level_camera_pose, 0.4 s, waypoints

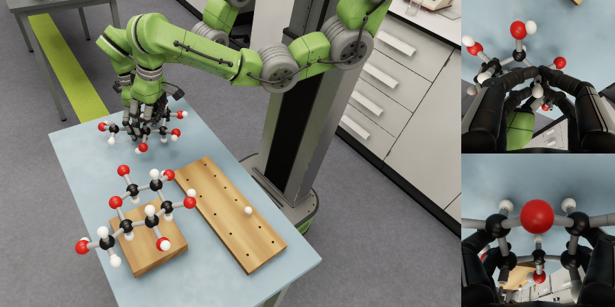R -183 674 722, 29 94 -16, 51 0 86, 92, tips 16 -58 146, 18 50 145, -18 51 145, -18 -51 145. L -172 593 668, -12 99 6, -38 1 -93, 0, tips 18 8 145, 18 -7 143, -18 -16 147, -18 15 146. Base. Camera 716, 6 73 68, 100 -8 0
R454669431529594484551500586092t500500500i500500500m500500500r500500500 L457648417488599506462501407000t500500500i500500500m500500500r500500500 B500500500

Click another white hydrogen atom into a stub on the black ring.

R454669431529594483551500586077t502535499i501452492m499452492r501548493 L457650417488599506462501407000m500510497r500491497
